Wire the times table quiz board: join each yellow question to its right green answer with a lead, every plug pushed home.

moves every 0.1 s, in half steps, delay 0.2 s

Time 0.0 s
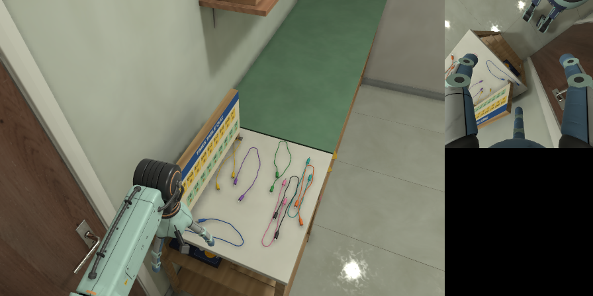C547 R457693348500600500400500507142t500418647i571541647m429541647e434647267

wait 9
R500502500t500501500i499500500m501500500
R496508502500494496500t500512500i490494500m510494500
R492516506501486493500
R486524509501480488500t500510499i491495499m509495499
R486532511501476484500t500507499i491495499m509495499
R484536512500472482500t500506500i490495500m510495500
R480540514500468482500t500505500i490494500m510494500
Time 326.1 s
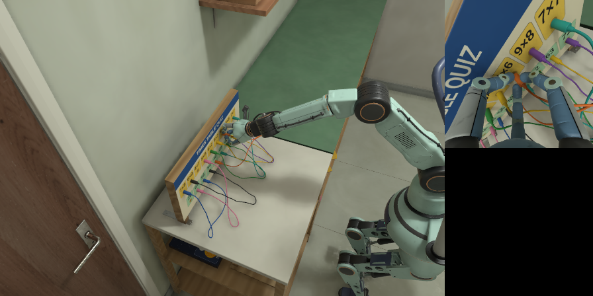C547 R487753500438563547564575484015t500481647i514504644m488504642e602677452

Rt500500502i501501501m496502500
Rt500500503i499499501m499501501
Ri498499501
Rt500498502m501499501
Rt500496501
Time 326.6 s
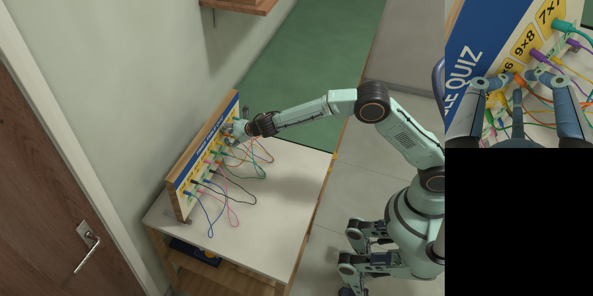C547 R487753500438563547564575484026t500482647i521507644m480509642e602677452

Rt500493500
Rt500492499
R500500500t500491498
R509500496t500492499
R518500491t500494501
R517500494t500502502
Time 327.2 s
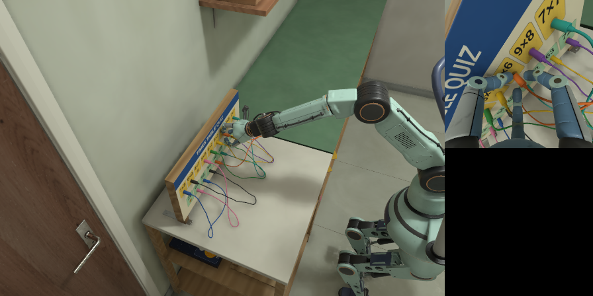C547 R487753500438563547564575484026t500479645i519507645m481508643e602677452

Rt500506501i498502501m502501502
R500502500499500498500t500506501m502501503
Rt500504500i498502502m502501503
Rm502501502
Ri492497501m508497501
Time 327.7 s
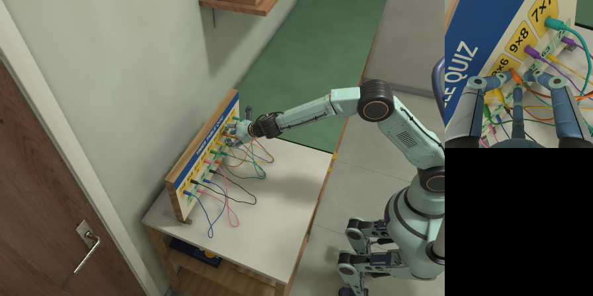C547 R489753499438563547564575484025t500478647i518508645m481509644e603675452

Rt500501500i487494496m512494497
Ri486493494m513493495
Ri488493494m513493494
Ri486492491m514493492
Ri485493490m514494492
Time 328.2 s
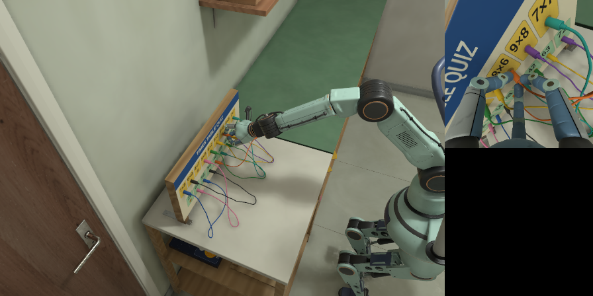C547 R489753499439563547564575484011t500481647i509505645m490505645e603675452

Ri485495490m514496492
hold
Ri485497492
hold
hold
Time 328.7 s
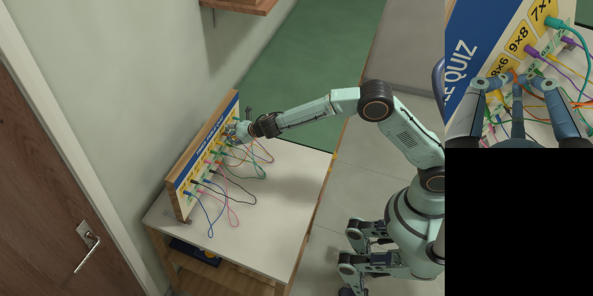C547 R490753499439563547565575484008t500481647i508501644m492502644e603675452

hold
R491498504
R481496507
R476496510
R473498513
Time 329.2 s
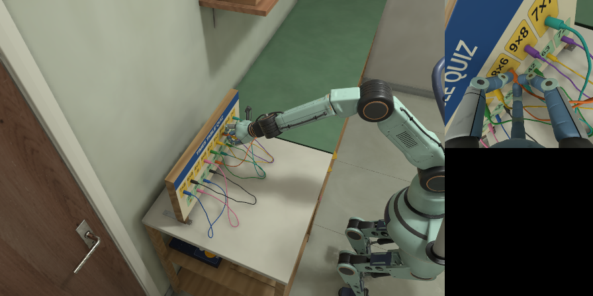C547 R489753499439563547565575484008t500481647i508502644m492502644e603675452

R469500515
R469498515
R471500514i489492494m511491494
R473502513
hold
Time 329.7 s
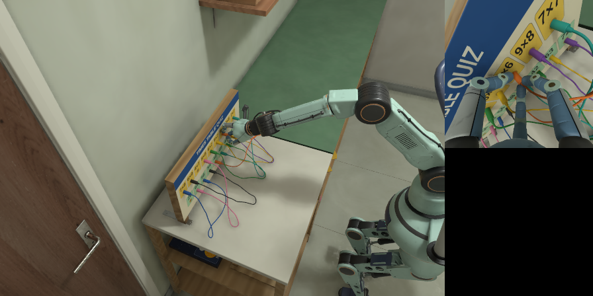C547 R487752500439564547565574483015t500481647i508510645m492511645e601677452

hold
hold
hold
hold
hold
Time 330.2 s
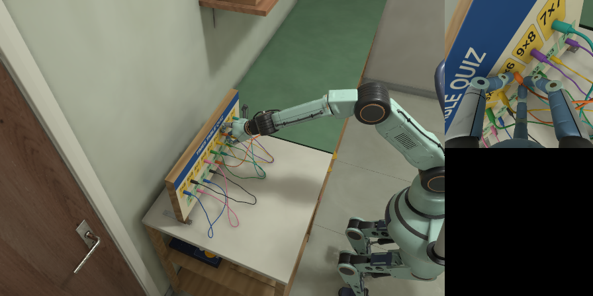C547 R486752500440564547565574483017t500481647i509512645m492513645e601678452

hold
hold
R490506507t500496500i510501502m487499502
R503506501i512502502m485499502
R504504500i514502502m484499502
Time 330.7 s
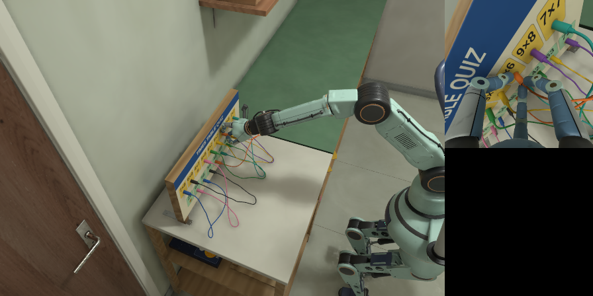C547 R486752500440564547565574483017t500481647i509512645m492513645e601678452

R504502498i509500501m491500501
R504498498i501498500m500500501
R507498497i498498500m504500500
R515490490i497499500
R524480482t500501500
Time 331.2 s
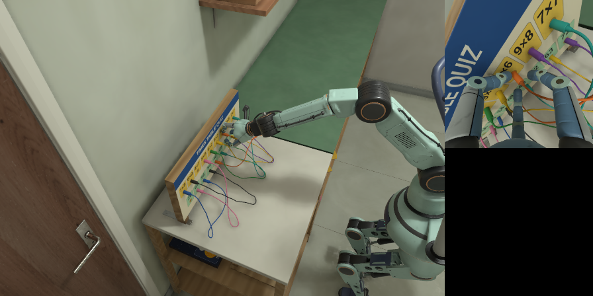C547 R487752499439563547564575484033t500478647i522512647m477511647e602676452

R534470474
R541468469
R534474474
R523484484
R512494492
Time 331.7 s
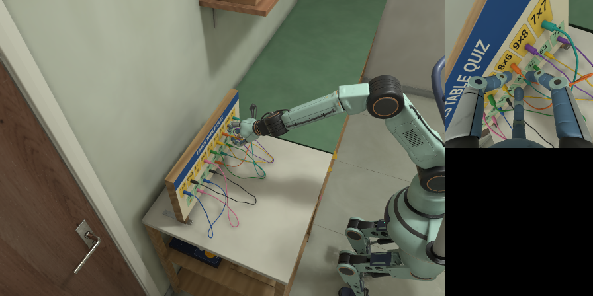C547 R495747494438563547564575484028t500478647i519511647m481511647e610668449

hold
R500500500
hold
Rt500499500
Rt500491503i507504503m493504503
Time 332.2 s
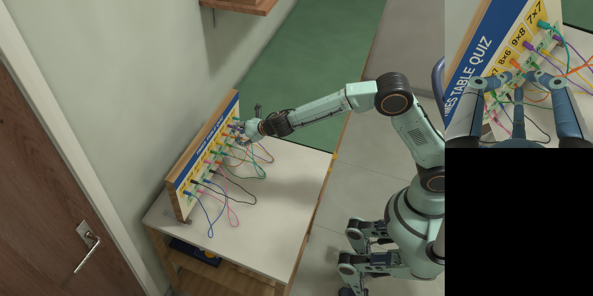C547 R498745492439563547564575484028t500478647i519511647m481511647e613666448

Rt500472506i524514505m476514505
Rt500457503i541523502m459524502
Rt500453497i543525497m457525497
Ri530517494
Rt500482495m485509495
Rt500492498
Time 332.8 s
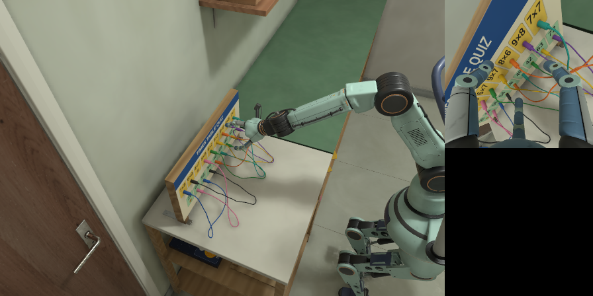C547 R498745492439563547564575484114t500435651i556532651m444532651e613666448

Rt500496499
Rt500499500
R503498501500502500500t500507500i494497500m505497500
R514496506498506501500t500514500i489494500m511494500
R527492514496514500500i489494500m510494500
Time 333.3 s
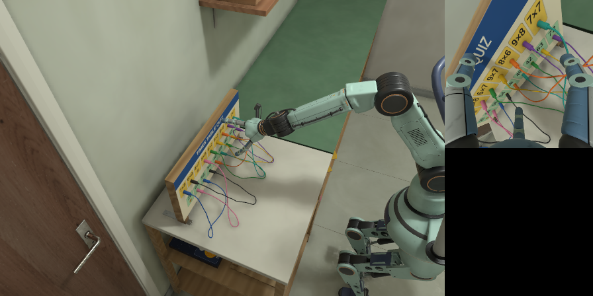C547 R498745492439563547564575484142t500416647i571541646m429541646e613666448

R543490524491522500500t500509500i490494500m510494500
R553488532489526501500t500506500i490494500m510494500
R561484535489532501500t500505500i490494500m510494500
R566484535487534502500t500505500i490494500m510494500
R567482537488536503500t500507500i490494500m510494500
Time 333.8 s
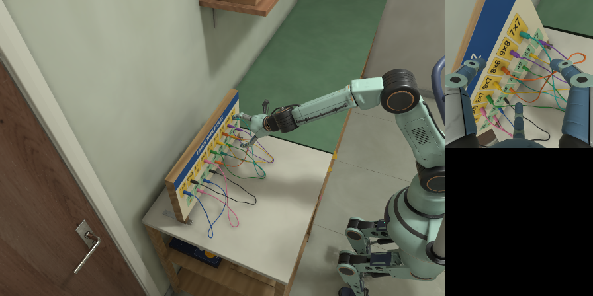C547 R507742497445566552560574470114t500433647i555532647m444532647e617663448

R566484539490536503500t500508500i490494500m510494500
R565484538487536502500t500509500i490494497m510494498
R564484536487536502500t500509499i490494492m510494493
R562484537490536503500t500509500i489494488m510494490
R562484537490536503500t500508499i490494489m511494488
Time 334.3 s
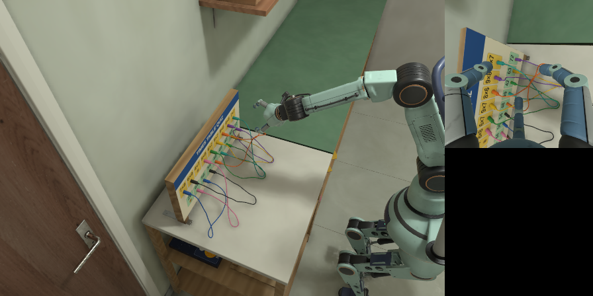C547 R526738507462571559544570444083t500444647i540523646m460523646e625658448

R561484535488536503500t500512493i490495493m510494492
R561484535489536505500t500512490i491495497m509495496
R559486536491536504500t500512489i495497500
R559484536491536504500t500511492i496497500m505497500
R559484536491536504500t500509496
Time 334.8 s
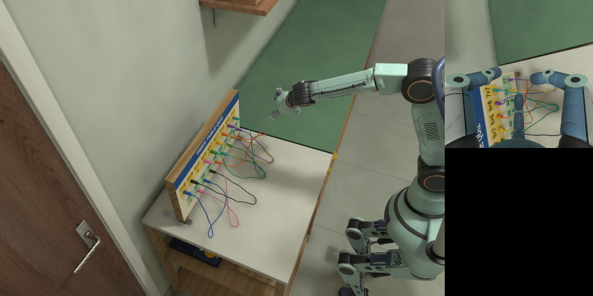C547 R543734517479576561519565426046t500461641i523514633m476514633e631655449

R559486534491536504500t500507498i498499500m502499500
R559486534491536504500t500505500
R557486535491536504500t500499501i499500500
R556486533491536504500t500503500
R556486533492536506500
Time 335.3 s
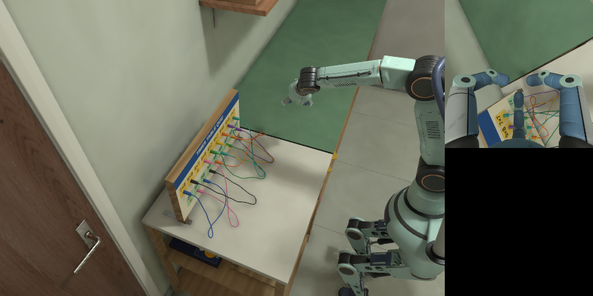C547 R560730527496581558490558419030t500475633i519511633m481511633e635654450

R557484535492536506500
R557484535492536506500
R556486533492536506500
R556488533494536505500
R554488534494536505500
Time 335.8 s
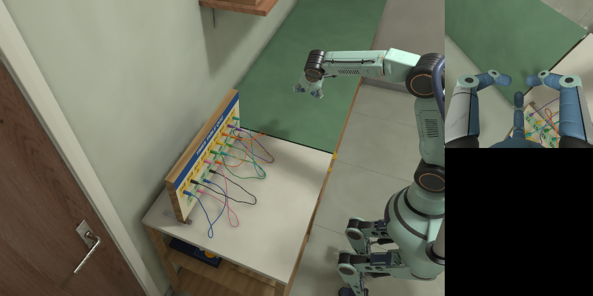C547 R575726536509586550460549423028t500478633i519511633m481511633e637654453

R554486534493536508500
R556486533493536508500
R558486532493536508500
R556486533493536508500
R556486533493534508500
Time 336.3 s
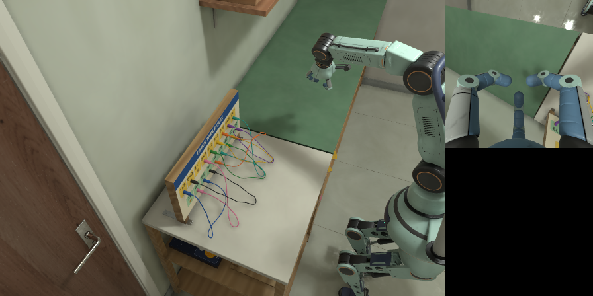C547 R591723544518590539433541438028t500478633i519511633m481511633e637655457

R557488535493534508500
R557488535495536507500
R559486534495536507500
R559486534494536510500
R559486534494534512500
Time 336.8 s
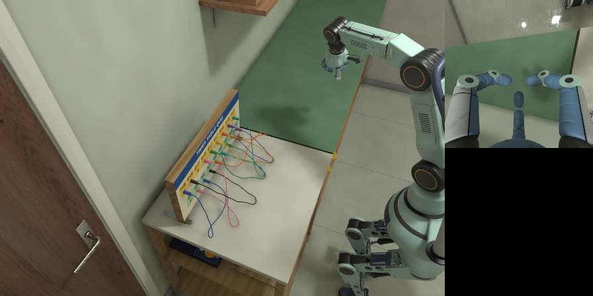C547 R606719553522594526413531462028t500478633i519511633m481511633e639657464

R561486535494534512500
R564484536494534512500
R564486536494536512500
R565486538494536512500
R565486538495534513500
